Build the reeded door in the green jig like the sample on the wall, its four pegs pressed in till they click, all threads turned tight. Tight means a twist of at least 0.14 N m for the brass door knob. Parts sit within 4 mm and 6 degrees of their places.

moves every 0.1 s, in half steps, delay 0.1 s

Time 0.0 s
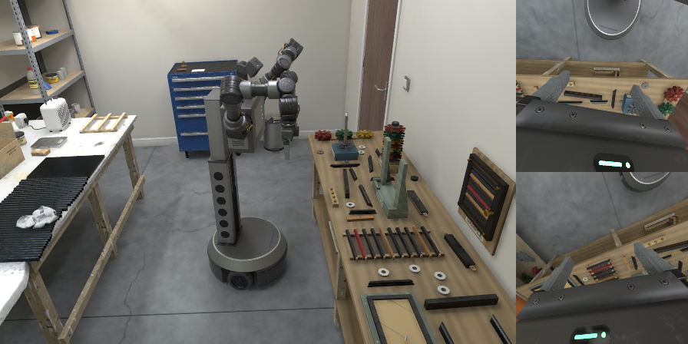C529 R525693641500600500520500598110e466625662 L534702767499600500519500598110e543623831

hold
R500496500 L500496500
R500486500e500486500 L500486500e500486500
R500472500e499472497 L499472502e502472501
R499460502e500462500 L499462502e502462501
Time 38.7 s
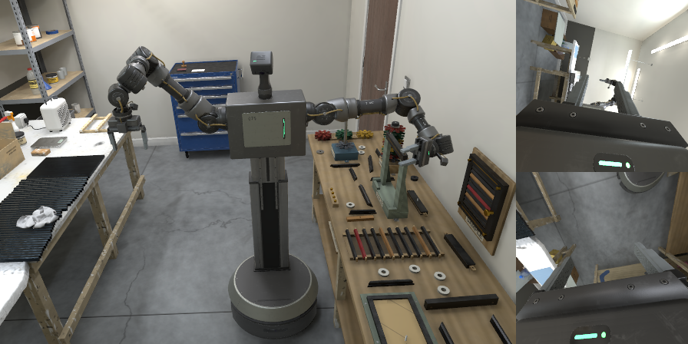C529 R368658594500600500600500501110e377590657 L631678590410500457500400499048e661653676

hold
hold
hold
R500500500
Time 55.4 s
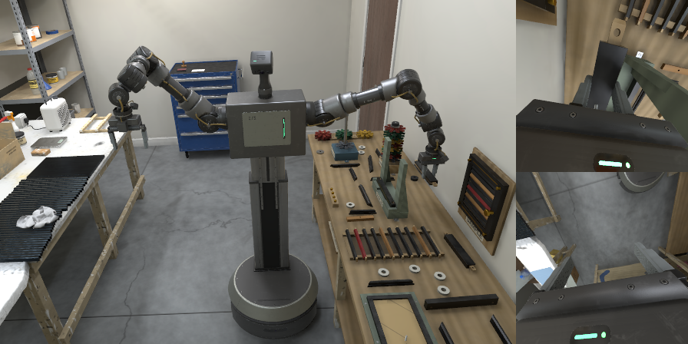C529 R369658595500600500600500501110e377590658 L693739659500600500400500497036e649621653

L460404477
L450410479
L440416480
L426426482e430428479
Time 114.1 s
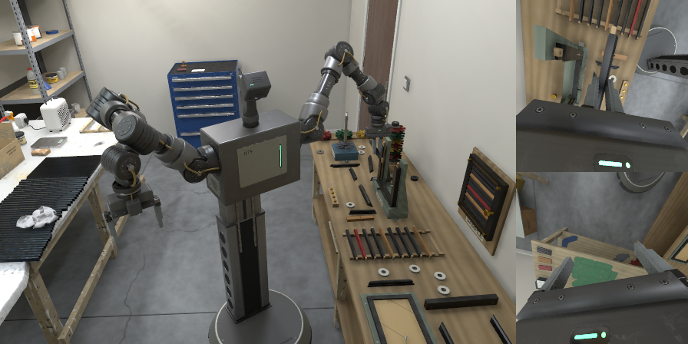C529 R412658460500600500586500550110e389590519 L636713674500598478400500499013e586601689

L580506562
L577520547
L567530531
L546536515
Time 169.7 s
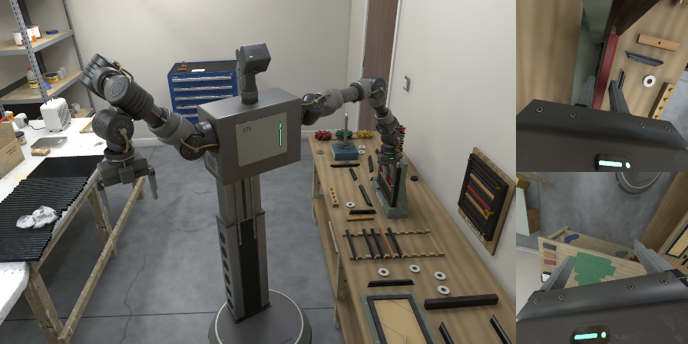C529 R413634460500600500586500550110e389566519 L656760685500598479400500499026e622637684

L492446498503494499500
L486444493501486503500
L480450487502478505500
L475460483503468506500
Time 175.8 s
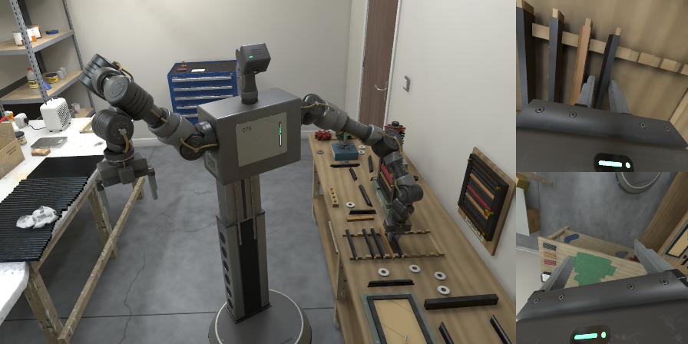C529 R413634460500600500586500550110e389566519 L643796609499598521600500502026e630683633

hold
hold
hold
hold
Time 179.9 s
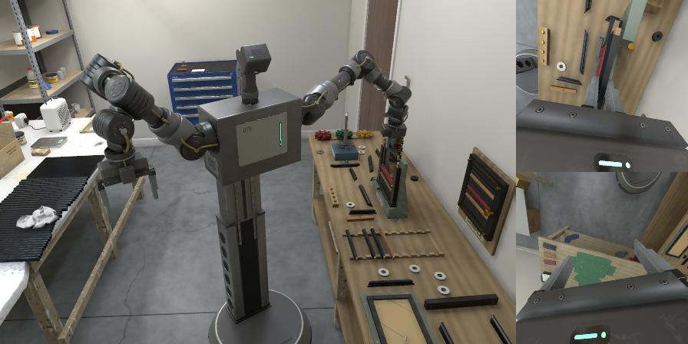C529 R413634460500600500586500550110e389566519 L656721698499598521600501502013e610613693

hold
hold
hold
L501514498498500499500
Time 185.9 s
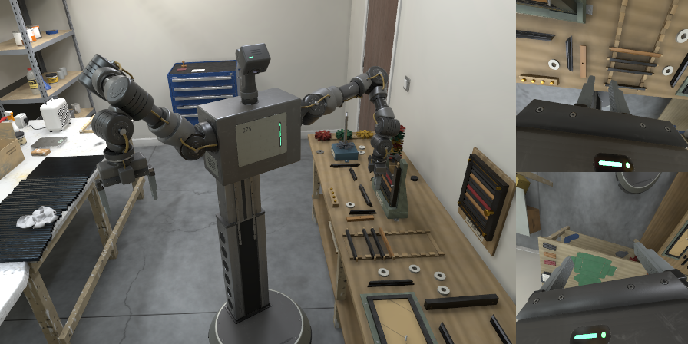C529 R413634460500600500586500550110e389566519 L625741633500600498484498401026e624630681

L492528451494536499500
L492530451495536497500
L493532453495536497500
L495534454495536497500
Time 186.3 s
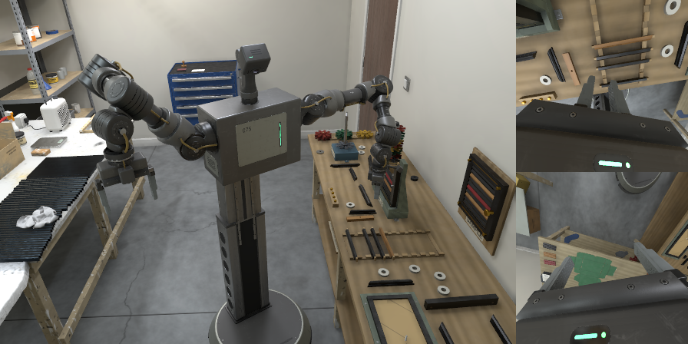C529 R413634460500600500586500550110e389566519 L623746623501600494460495408026e628637676

L495536457495538497500
L497538458495538497500
L496538460496536495500
L498540461496536495500
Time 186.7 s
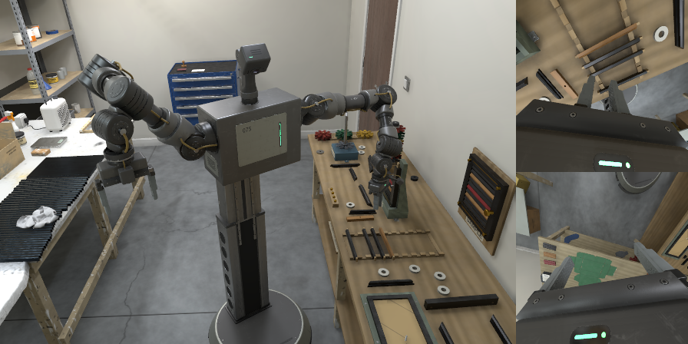C529 R413634460500600500586500550110e389566519 L622756613500599490433493426026e631648667

L499542463496536495500
L499544463496536495500
L500544466494536495500
L501546469494536495500
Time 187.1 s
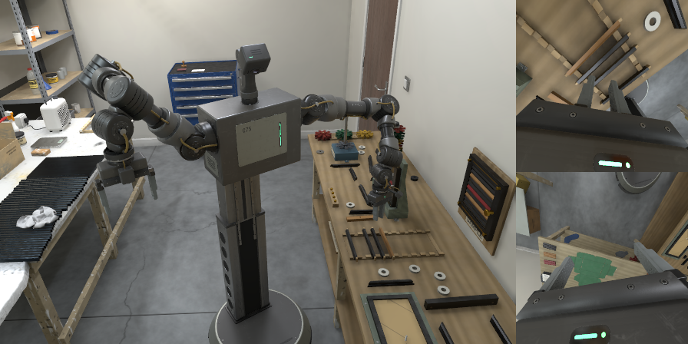C529 R413634460500600500586500550110e389566519 L622766605500599486415493448026e633657661

L501548471494536495500e502532470
L502550474495538493500
L506550476495538493500
L503550481497536494500
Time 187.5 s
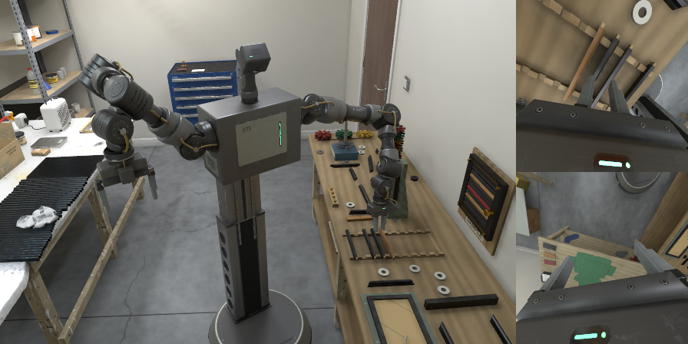C529 R413634460500600500586500550110e389566519 L623777599500598482404495474026e633664655

L504548484495534493500
L505544487495530493500
L504534493496522495500
L503520495497514496500
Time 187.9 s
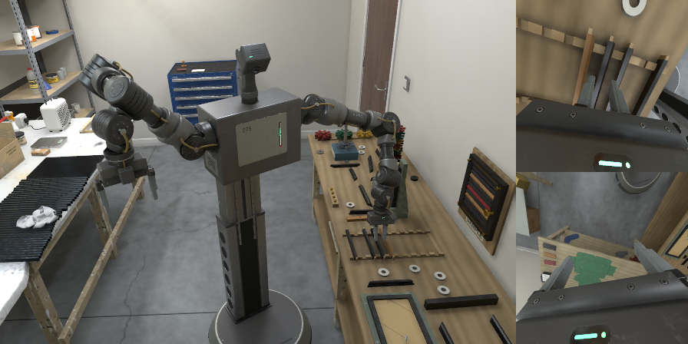C529 R413634460500600500586500550110e389566519 L624786596500598479400499496026e632671651

hold
hold
hold
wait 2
L498512504
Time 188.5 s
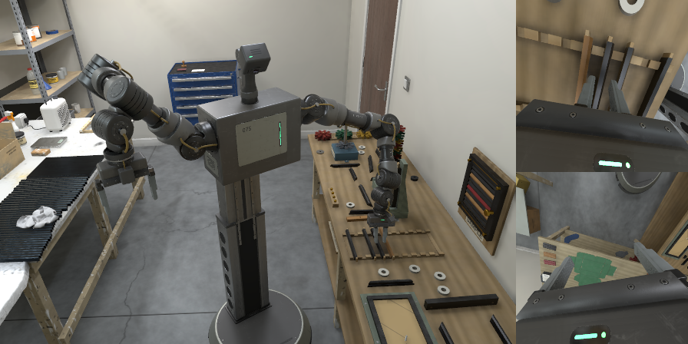C529 R413634460500600500586500550110e389566519 L624787596501598479400500499026e632672651

L496524507
L495530504502500501500
L499528502
L500526500
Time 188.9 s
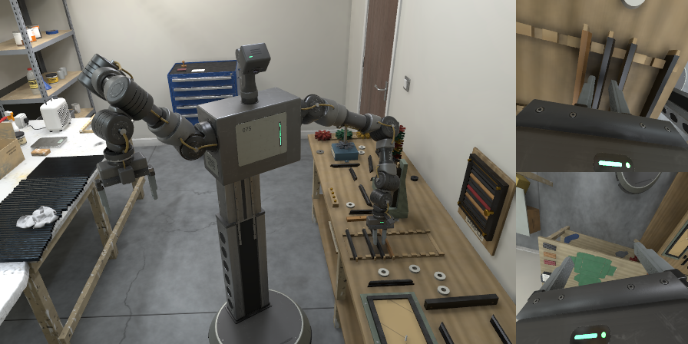C529 R413634460500600500586500550110e389566519 L623791596500598479400500499026e631674650

L500524500
L499514502
hold
hold
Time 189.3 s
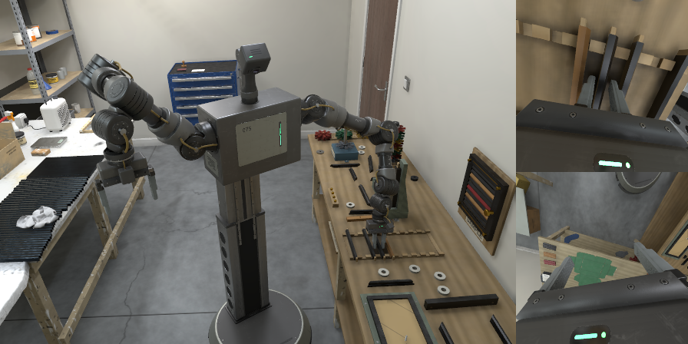C529 R413634460500600500586500550110e389566519 L623796597500598479400500499026e630678648

L500500500500500500474
hold
hold
hold
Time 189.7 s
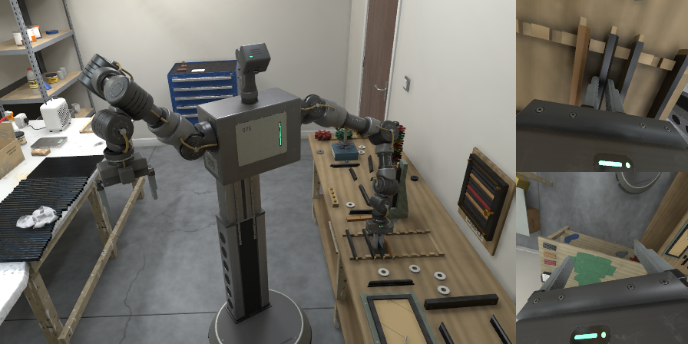C529 R413634460500600500586500550110e389566519 L623796597500598480400500499014e630678648

L500496500
L500478500
L500460500
L500454500
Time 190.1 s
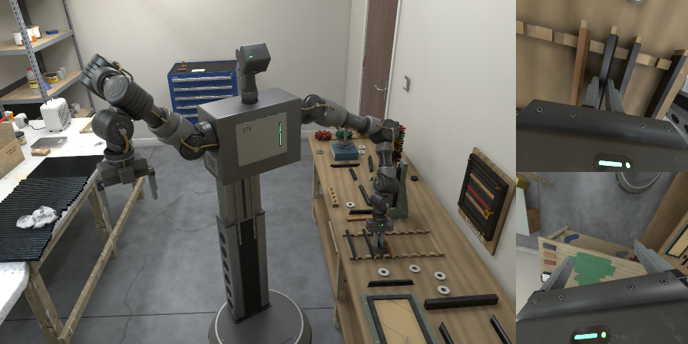C529 R413634460500600500586500550110e389566519 L623792597500598479400500499013e631675650

L500458500
L500476500
L500492500
hold
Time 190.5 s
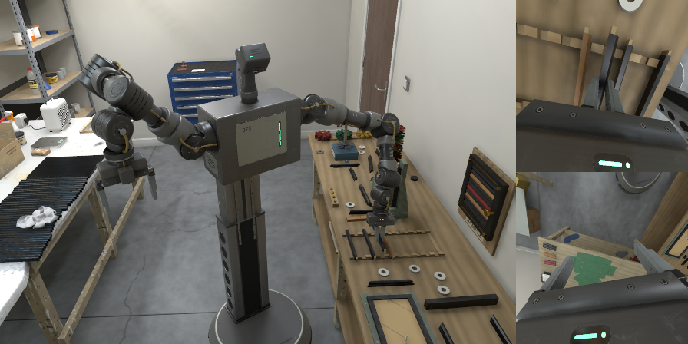C529 R413634460500600500586500550110e389566519 L623786597500598479400500499013e632671652

hold
L506482519
L512462538
L516444556
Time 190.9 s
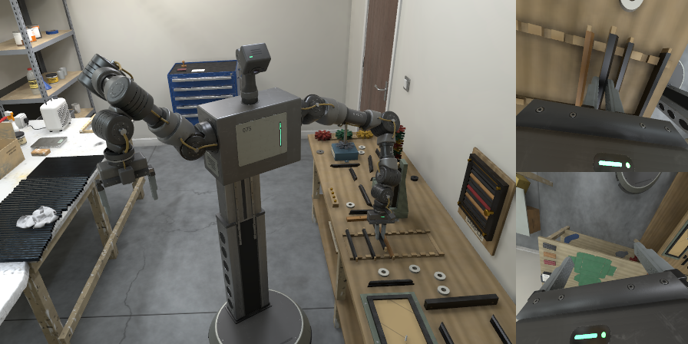C529 R413634460500600500586500550110e389566519 L625782600500598480400500498013e632666656

L517432567
L516424574
L515422575
L513424574
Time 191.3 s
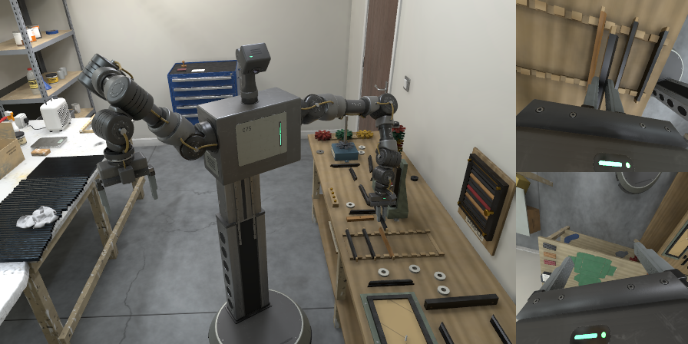C529 R413634460500600500586500550110e389566519 L628768614500598479400500499013e631654666

L511422574
L511422574
L511424574e462412552
L509424577e453418550
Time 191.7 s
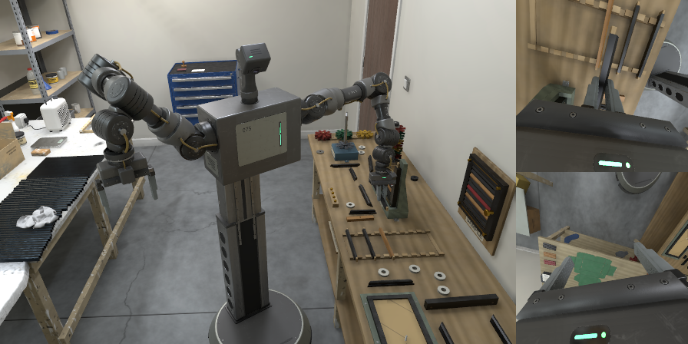C529 R413634460500600500586500550110e389566519 L631749632500598479400500499013e624629681

L509424577
L511426578
L516428578
L519432580
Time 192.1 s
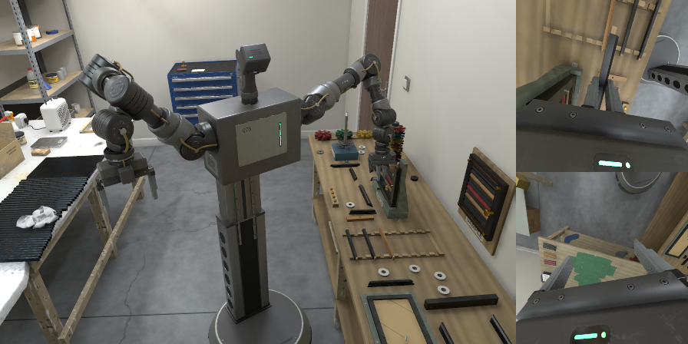C529 R413634460500600500586500550110e389566519 L633734647500598479400500499013e615615688

L521434581
L529440583
L537448585
L548460586
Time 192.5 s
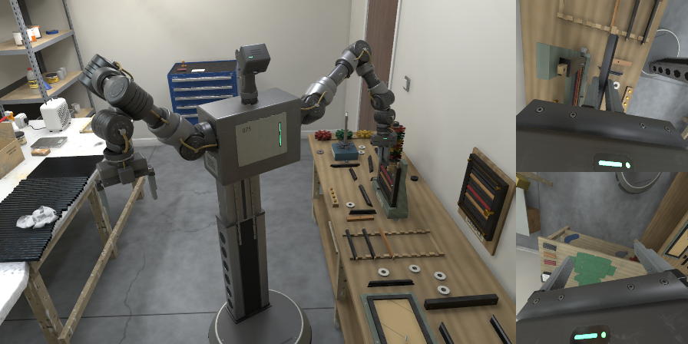C529 R413634460500600500586500550110e389566519 L639720665500598479400500499013e605601692

L556472583
L560490572
L558508557
L543526534
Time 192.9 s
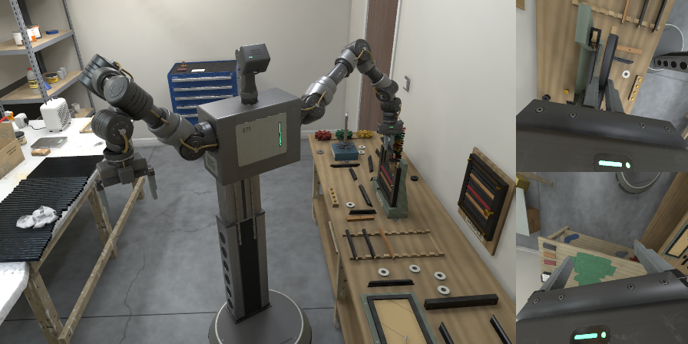C529 R413634460500600500586500550110e389566519 L651715682500598479400500499013e604599692

L525534513
L511524501
hold
hold
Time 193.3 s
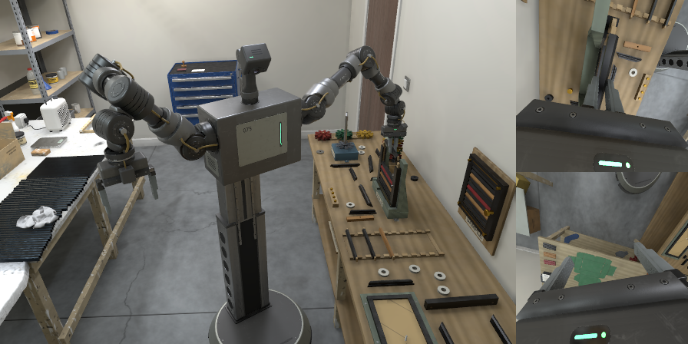C529 R413634460500600500586500550110e389566519 L656721685500598479400500499013e609606691

hold
hold
hold
L500512500502498501500
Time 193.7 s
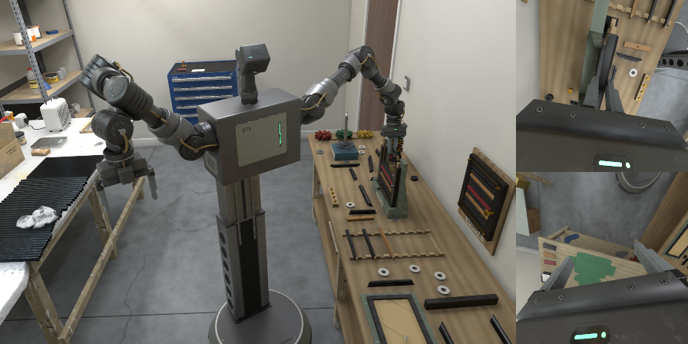C529 R413634460500600500586500550110e389566519 L656721685500598479400500499013e609606691

L500524500504498500500e508518502
L500528500509500500500
L499524502509500500500
L499520502
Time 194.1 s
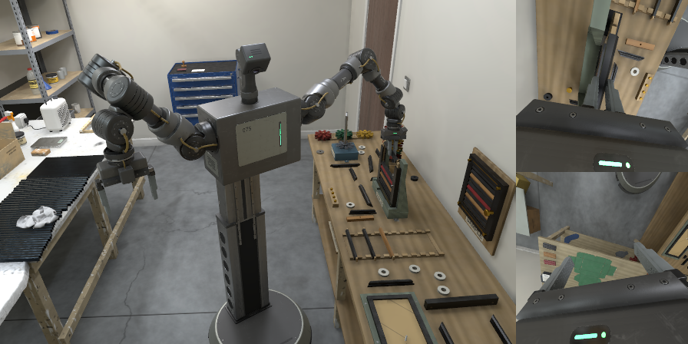C529 R413634460500600500586500550110e389566519 L656726685500599484400500498013e611609690

L500518500
L501514498
L500512496
L500514496
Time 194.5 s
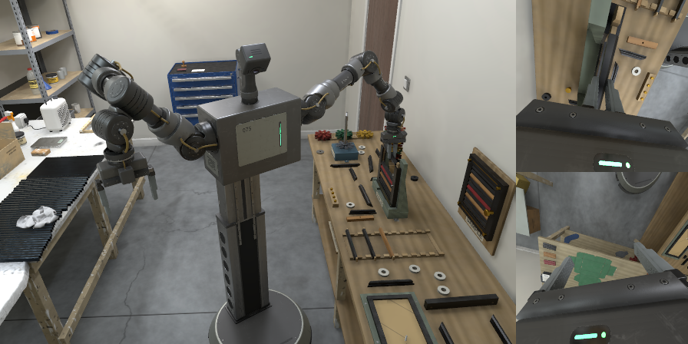C529 R413634460500600500586500550110e389566519 L656729685500599485400500498013e612612690

L499518497
L499520502494500499500
L500526504489500499500
L501546503491500500500
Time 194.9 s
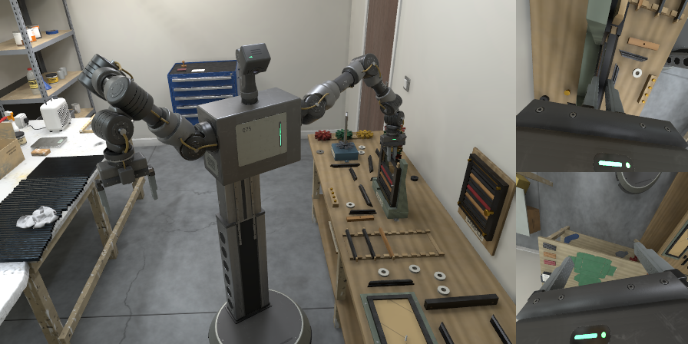C529 R413634460500600500586500550110e389566519 L656734685500598481400500498013e613616690

L500564500
L501560498
L501546498
L498530499
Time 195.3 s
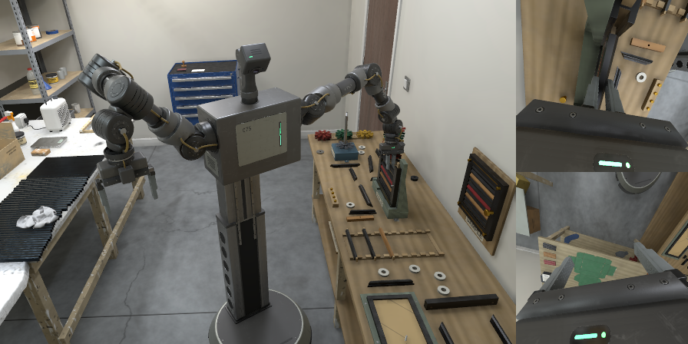C529 R413634460500600500586500550110e389566519 L656747685500598479400499498013e618626688

L500518500
L499508502
hold
L500502500
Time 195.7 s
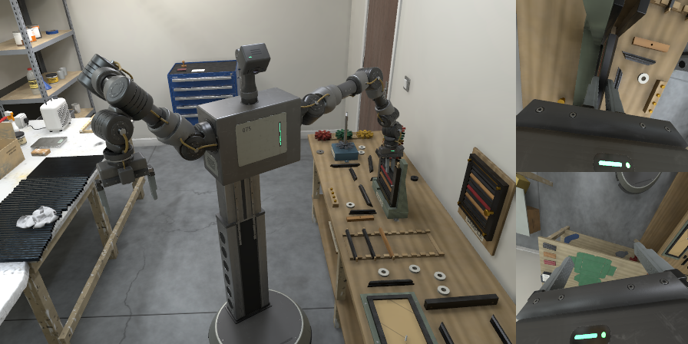C529 R412634460500600500586500550110e389566519 L656749685500598479400500498013e619628688

hold
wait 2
L500502500500500500513
hold
hold
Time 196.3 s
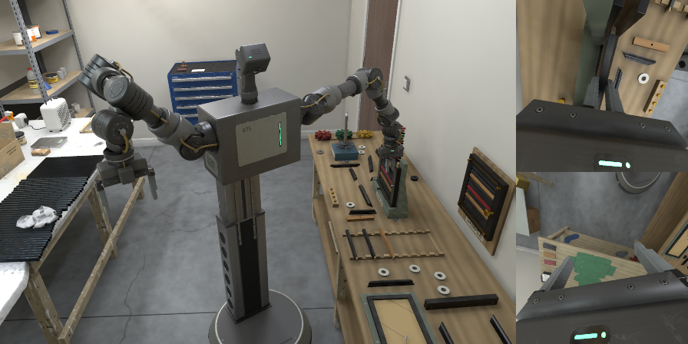C529 R413634460500600500586500550110e389566519 L656749685500598479400500498013e619628688

hold
L500496500
L500476500
L496452498e477462517
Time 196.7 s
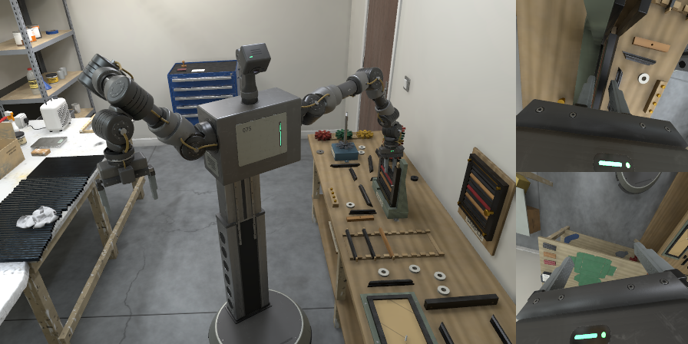C529 R413634460500600500586500550110e389566519 L656749685500598479400500498026e619628688

L476442490
L453446478
L433456460
L422466441
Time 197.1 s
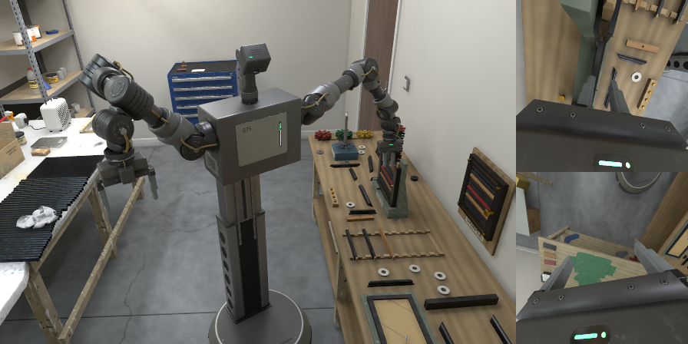C529 R413634460500600500586500550110e389566519 L651738683501598479400500498026e613617692

L426482425
L436498415e491490504
L451514404
L466528401
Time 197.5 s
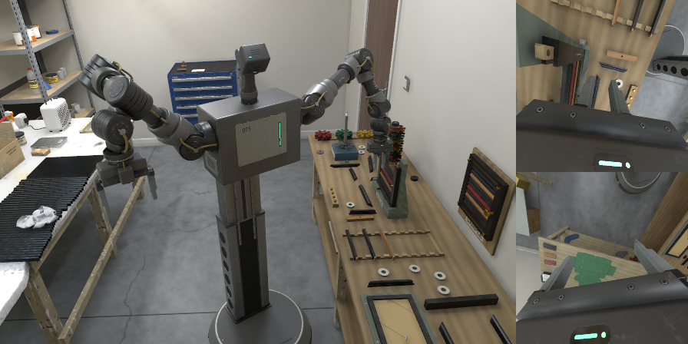C529 R412635460500600500586500550110e389566519 L635734667501598480400500498026e608609693

L478540403
L487548403
L495554405
L502560406
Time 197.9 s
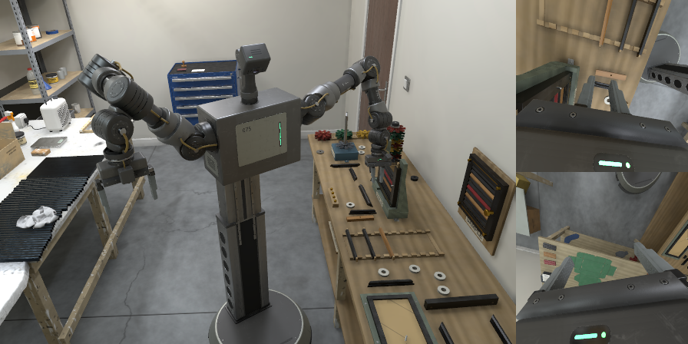C529 R413634460500600500586500550110e389566519 L629744643500598479400500498026e619624686

L505564408
L510566413
L510570415
L511570418
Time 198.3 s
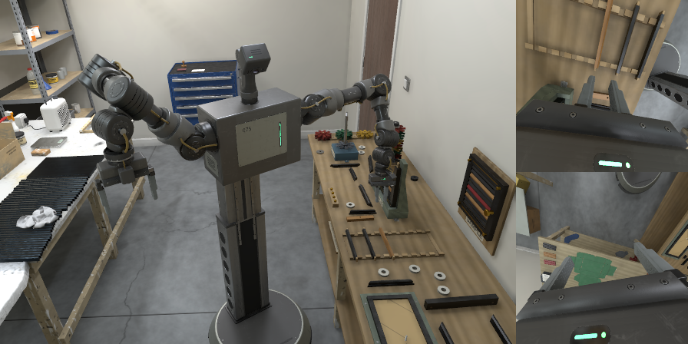C529 R413634460500600500586500550110e389566519 L630756625500598479400500498026e627638677

L512574421
L512576425
L508578428e513574428
L506574436
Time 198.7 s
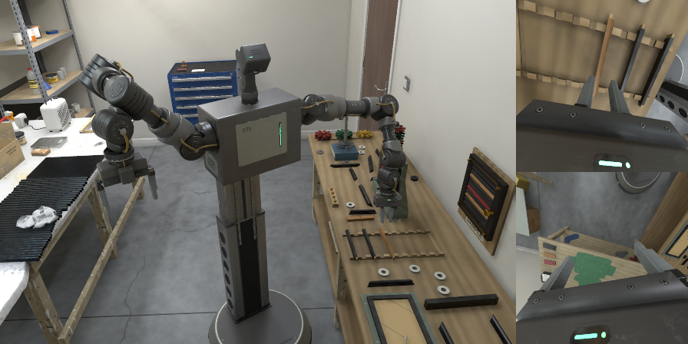C529 R413634460500600500586500550110e389566519 L633775606500598479400499498026e633661658

L504560448
L500544466
L501520485
L499506497498502499500
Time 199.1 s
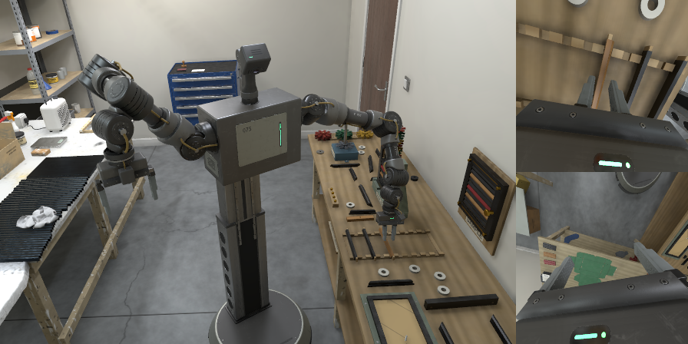C529 R413634460500600500586500550110e389566519 L634787596500598479400499498026e633669649

hold
L499500502500500500500
hold
hold
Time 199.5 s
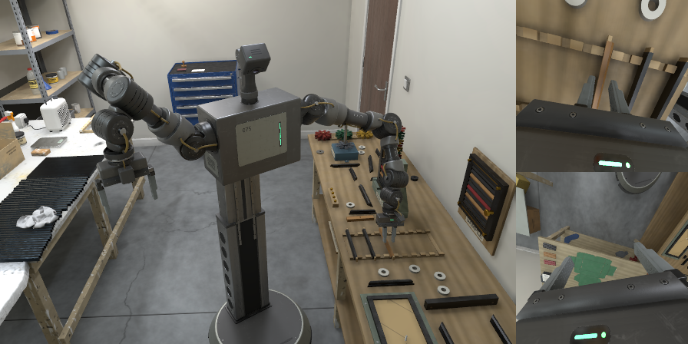C529 R413634460500600500586500550110e389566519 L634787596500598479400500498026e633670649

hold
L500498500
hold
hold
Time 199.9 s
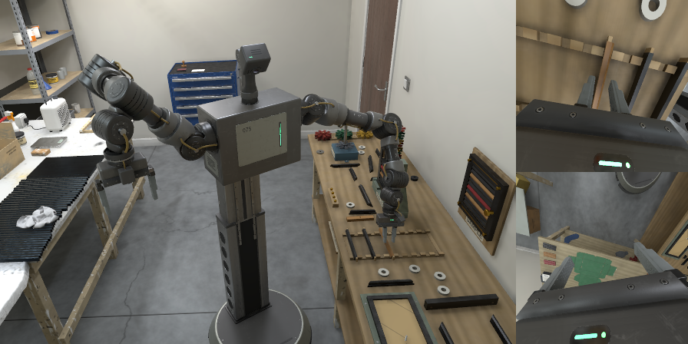C529 R413634460500600500586500550110e389566519 L634787596500598479400500498026e633670649

L500518504
L499536506500502500500
L498542504
L500536500
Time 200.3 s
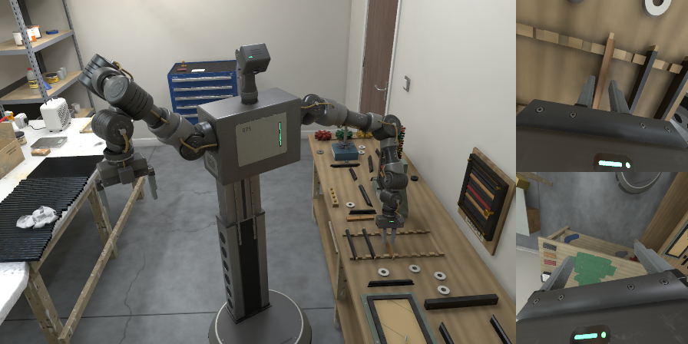C529 R413634460500600500586500550110e389566519 L634791597500598479400500499026e632672648

L497522501
L500506500
L500500500
L500500500500500500474
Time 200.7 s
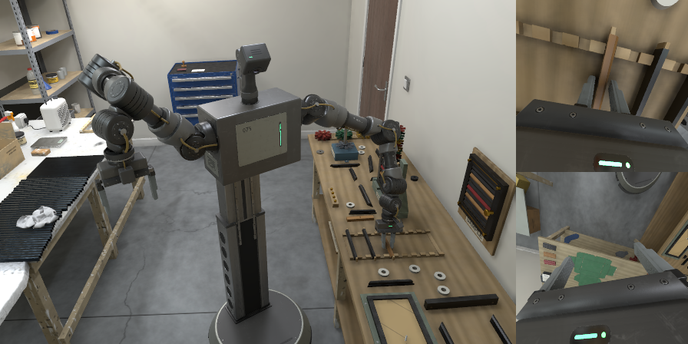C529 R413634460500600500586500550110e389566519 L634796597500598479400500499026e631676646

hold
hold
hold
hold
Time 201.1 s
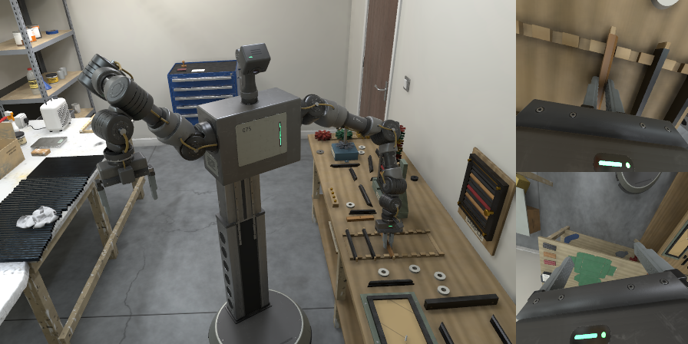C529 R413634460500600500586500550110e389566519 L634796597500598479400500499013e631676646

hold
L500496500
L500478500
L500458500
L500454500
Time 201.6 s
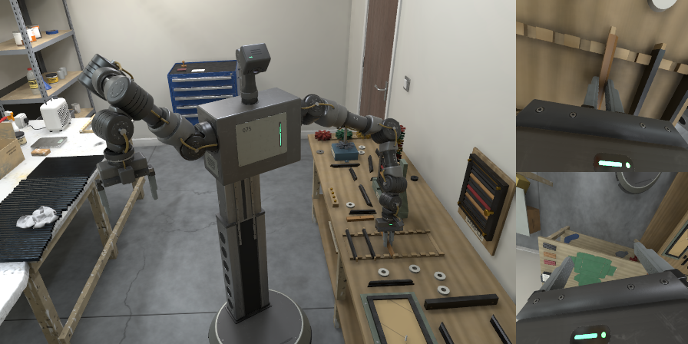C529 R413634460500600500586500550110e389566519 L634792596500598479400500499013e632673648

L499460502
L500476500
hold
L498500499
